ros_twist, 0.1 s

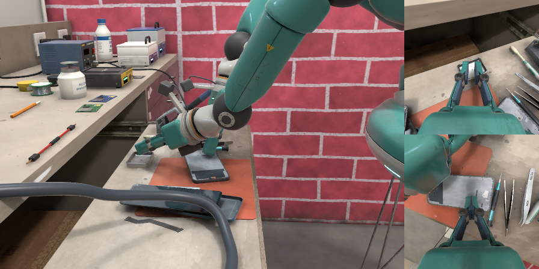R 581 -13 27, 28 28 -92, 36 -92 -17, 0. L 719 20 42, 81 -37 -46, -42 -91 0, 12. Camera 527 762 330, 9 -94 -33, -100 -9 -1

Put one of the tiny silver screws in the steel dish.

right_twist: {linear: {x: 0.001, y: 0.010, z: 0.020}, angular: {x: 0.00, y: 0.00, z: 0.00}}
right_gripper: {position: 0.000}
left_twist: {linear: {x: -0.143, y: 0.112, z: 0.030}, angular: {x: -0.03, y: -0.20, z: 0.25}}
left_gripper: {position: 0.012}
